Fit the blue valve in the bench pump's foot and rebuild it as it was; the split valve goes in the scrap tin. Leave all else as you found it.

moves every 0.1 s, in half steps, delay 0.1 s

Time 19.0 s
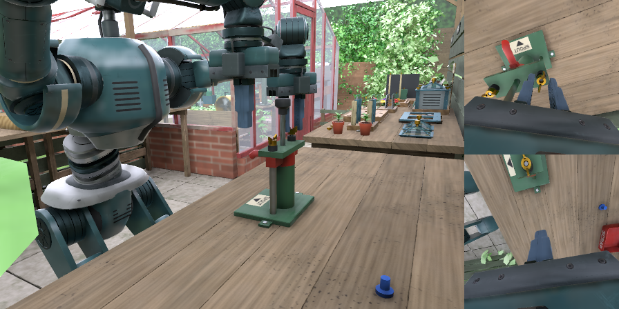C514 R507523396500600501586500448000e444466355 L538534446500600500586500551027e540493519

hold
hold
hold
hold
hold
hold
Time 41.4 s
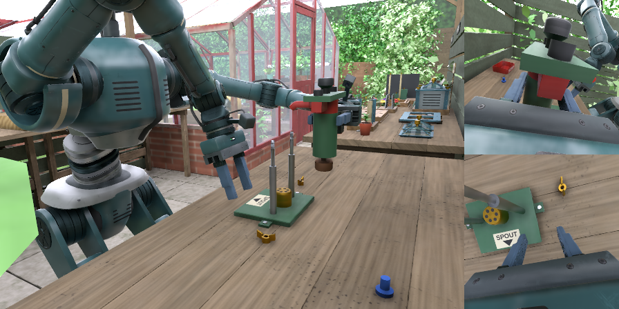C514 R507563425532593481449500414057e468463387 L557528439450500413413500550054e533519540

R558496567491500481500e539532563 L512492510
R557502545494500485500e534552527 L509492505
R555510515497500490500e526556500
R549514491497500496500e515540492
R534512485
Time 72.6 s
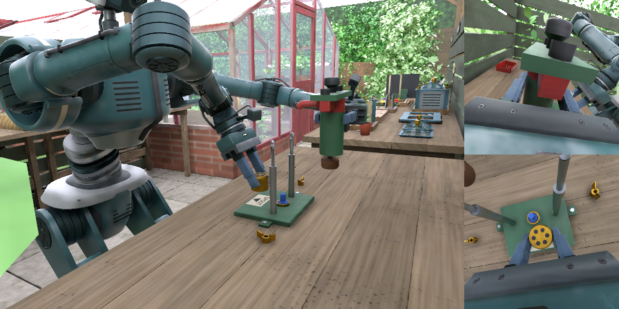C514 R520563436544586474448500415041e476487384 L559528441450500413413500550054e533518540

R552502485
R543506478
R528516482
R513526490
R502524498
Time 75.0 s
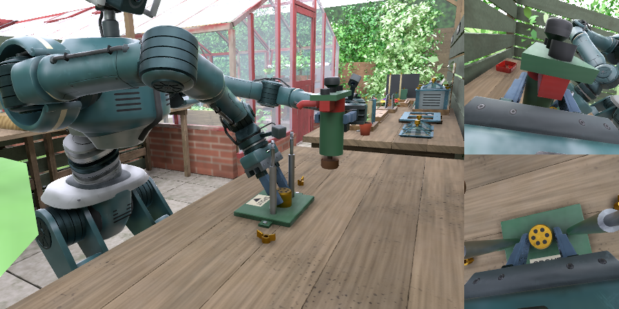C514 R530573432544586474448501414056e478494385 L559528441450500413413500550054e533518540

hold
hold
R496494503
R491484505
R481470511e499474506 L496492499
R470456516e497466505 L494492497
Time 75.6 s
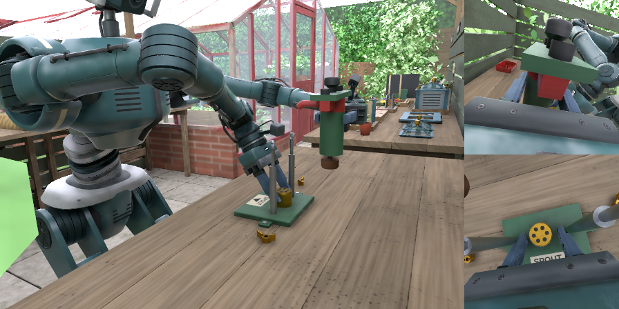C514 R528569433544586474448501414058e478492385 L559528441450500413413500550054e533518540

R458452514500500502500 L487492494
R451460499503500504500 L481490491
R444472474505500509500 L473490484
R434484447508500515500 L467490478498500502500
R427490427509500519500 L458490476
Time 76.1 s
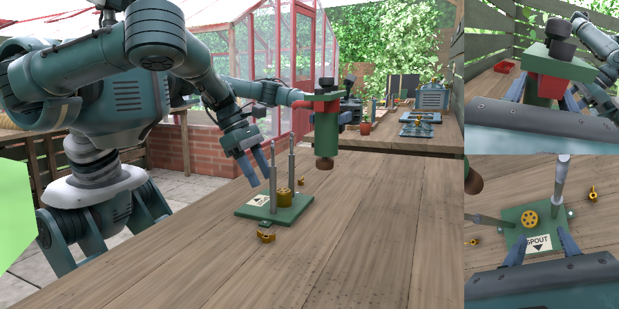C514 R514560430539589478448501414058e472485375 L554528438450500413413500550054e533519541

R424492422511500519500 L450490475498498502500
R435496424511500519470e429492411 L442490478
R451500428511500521500e431496427 L439490482
R483504434511500523500 L440488488
R517512437514500524500 L445490498
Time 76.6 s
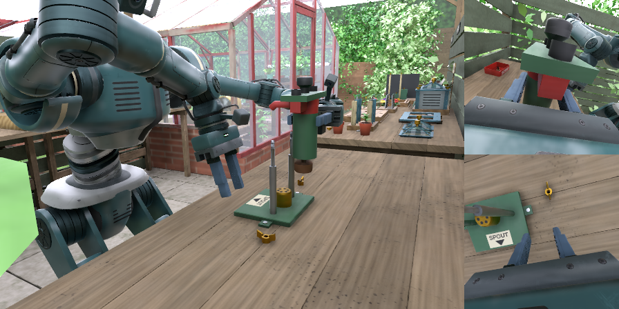C514 R500560410522597488449501414034e454484354 L539527432451500413413499549054e531519545

R544520441514500524500 L454492502
R561524447514500524500 L464496503
R561528457511500521500 L474500502
R544534470508500513500 L482508503
R526534482505500507500 L488518502e498502502
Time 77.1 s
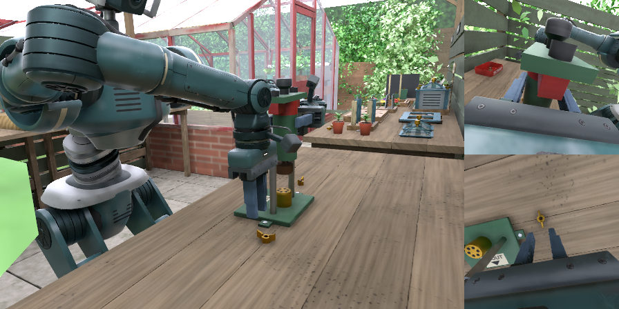C514 R514567397502600500448501414028e455493353 L531529432451500413413500549054e529520548

R511528492 L494524501
R502516500 L498526500
R500506500 L498524500
L498516500
L498508500
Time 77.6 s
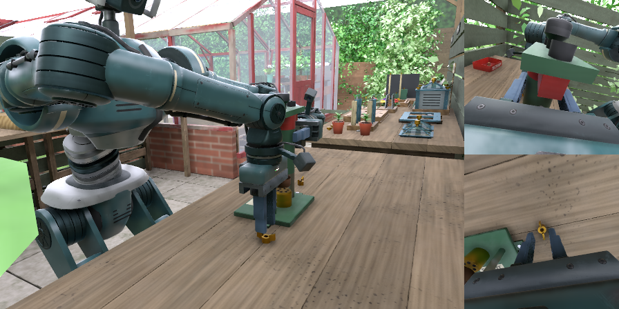C514 R515571396501600501448501415028e456496353 L530537432451500413413500549054e529522547

L498500500
L498496500
hold
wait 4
L498496498498502500500
L498498498
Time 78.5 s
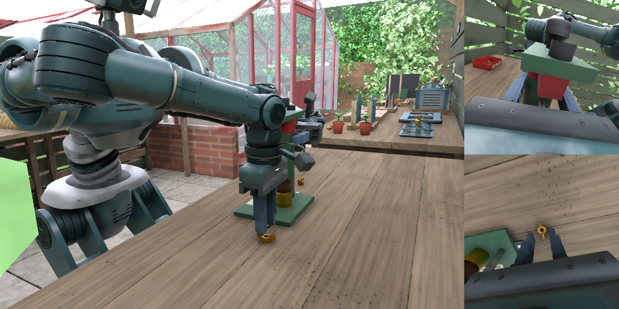C514 R515571396501600501448501415028e456496353 L530538432450500413413500550054e529523547

L500502500
L500504500
L498508500
L498508500
L498506500
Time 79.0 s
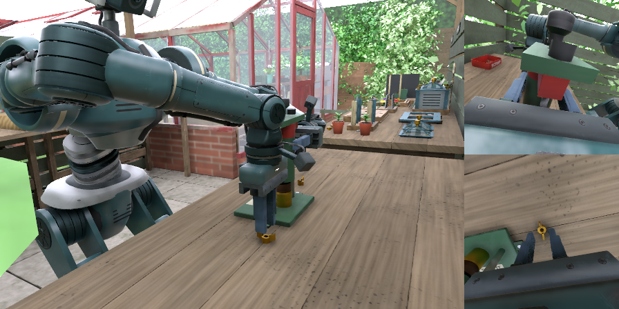C514 R515571395501600501448501415028e456496353 L530541432450500413413500550054e529524546

L498504500
L498502500
hold
hold
hold
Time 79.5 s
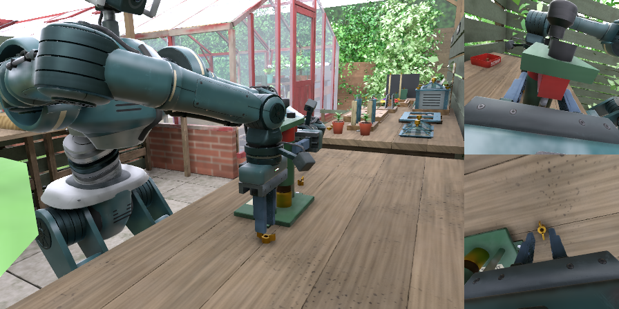C514 R515571396501600501448501415028e456496353 L530543432450500413413500550054e529525546

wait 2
L500496500
L500498500
L500502498
L500506498498498502500
L500504500
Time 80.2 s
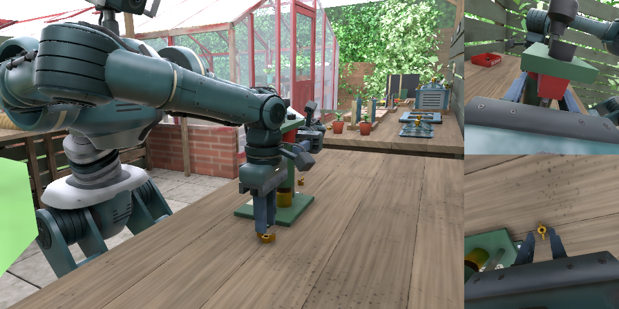C514 R515571396501600501448501415028e456496353 L530544432450500413413500550054e529526546

L500502500498498500500
hold
hold
hold
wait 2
R498488500500504500540
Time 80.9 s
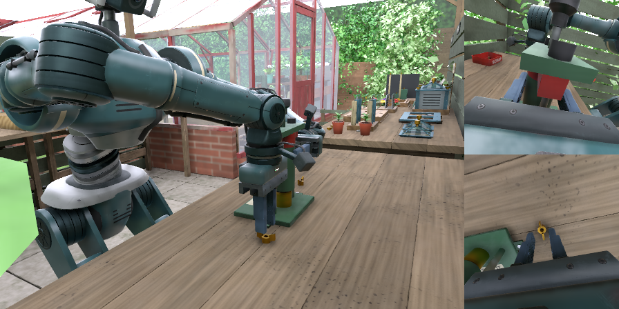C514 R515571396501600501448501415028e456496353 L530546432451500413413500549054e528526546

R498474500500508500540
R498452498500518500540
R497432496500528500536
R497414494500536500500
R497402494500540500500e486444502
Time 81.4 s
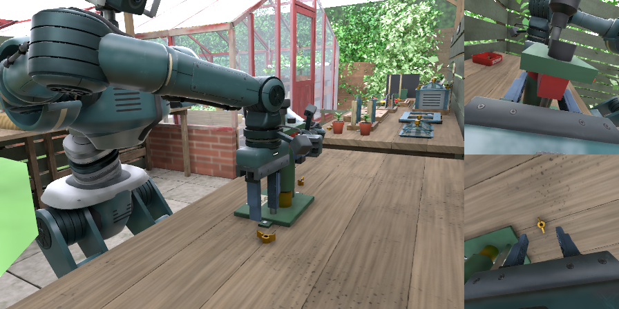C514 R515559395501600501435501424063e454489352 L530545432451500413413500549054e528526546

R497398496500542502500
R497398494500542502500
R495398495500540500500
R495400495500540500500
R497410496500536500500
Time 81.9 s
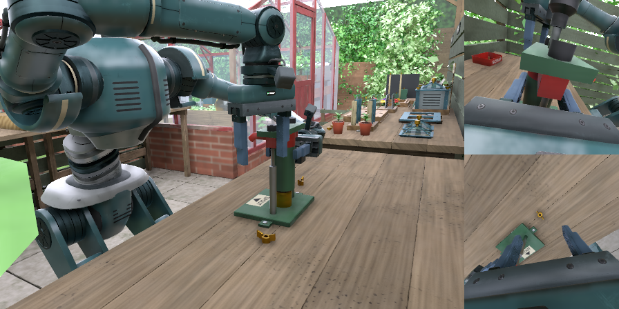C514 R514532394501600501411501454076e450475354 L530545432451500413413500549054e528526546

R498426500500534500500
R500446512498536500500
R504464526498542502500
R508482545500552500500
R510496559500562500500
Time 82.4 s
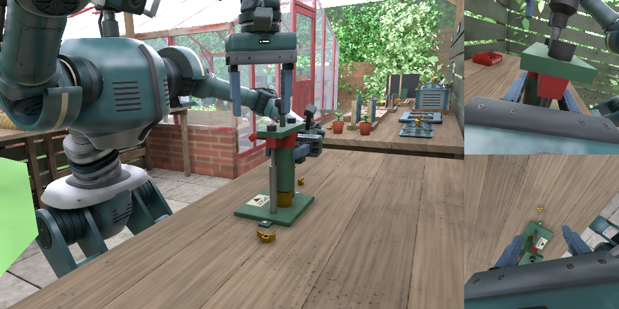C514 R515516397500600500400500490076e451467360 L530545432451500413413500549054e528526546

R511502565500564500500
R511502561500560500500
R509500551500552500500e515478536
R508500539500540500500
R504500528500526498500
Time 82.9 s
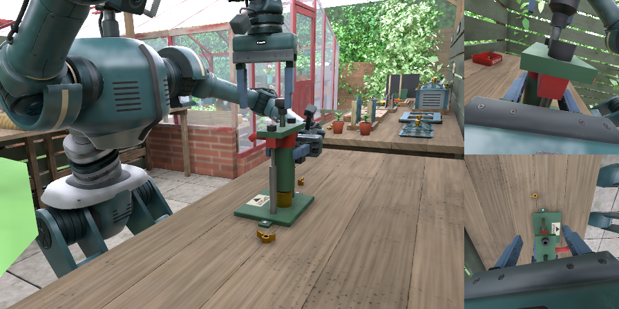C514 R518516413500600500410500543076e457461370 L530545432451500413413500549054e528526546

R500502516502516500500
R499500506502508500500
hold
hold
hold
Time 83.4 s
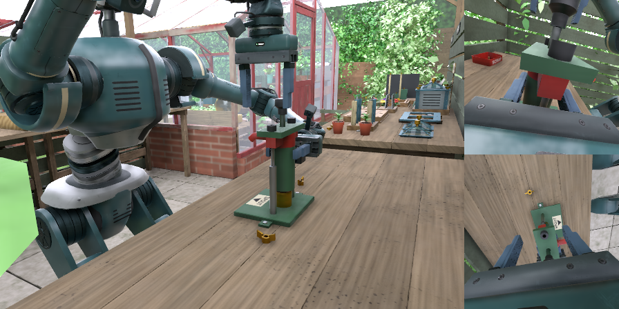C514 R518516416500600501415500552076e458461371 L530545432451500413413500549054e528526546

hold
R503506506
R506516511
R509528521500502500500
R512538527
R512544525500502500500
R509544519
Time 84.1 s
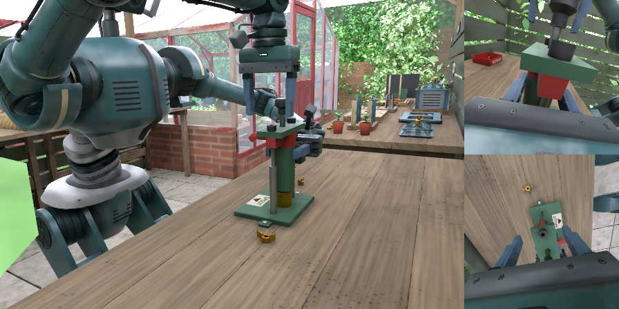C514 R521523420500600501415500553076e462464375 L530545432451500413413500549054e528526546

R503536510
R499528504
R498520502
R498512500
hold
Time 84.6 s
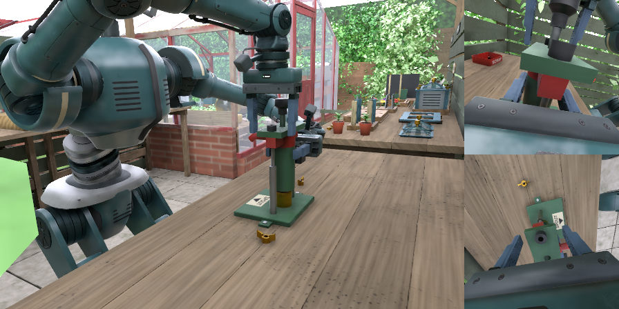C514 R522532422500600501415500553076e464467375 L530545432451500413413500549054e528526546

hold
R500500500500500500474
hold
hold
hold
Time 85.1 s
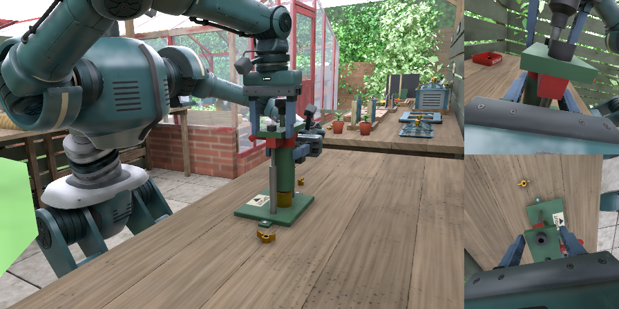C514 R522532422500600501415500553057e464467375 L530545432451500413413500549054e528526546

hold
hold
R498498500500500498492
hold
hold
R500498500500500500500
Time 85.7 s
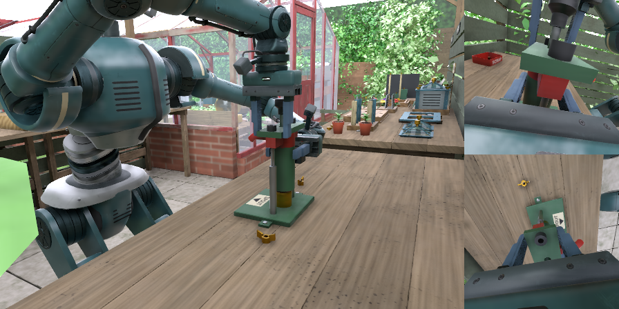C514 R522532422500600501415500553056e464467375 L530545432451500413413500549054e528526546

hold
hold
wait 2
R502500500500498500500
hold
R502498498500498498500
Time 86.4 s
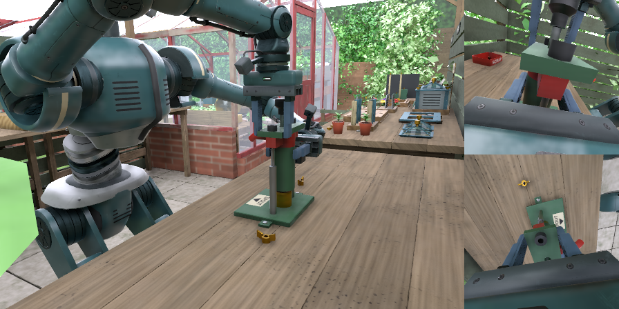C514 R522532422500600501415499552056e465468375 L530545432451500413413500549054e528526546

R500498498
hold
hold
hold
R500498500500500500518
hold
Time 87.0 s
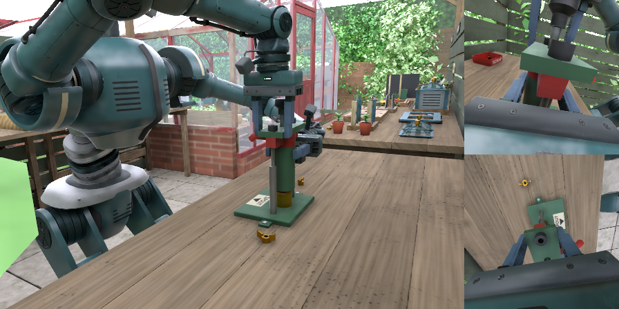C514 R522532422500600501414500552057e465468375 L530545432451500413413500549054e528526546

hold
R498500502
hold
R498500500
R498494500
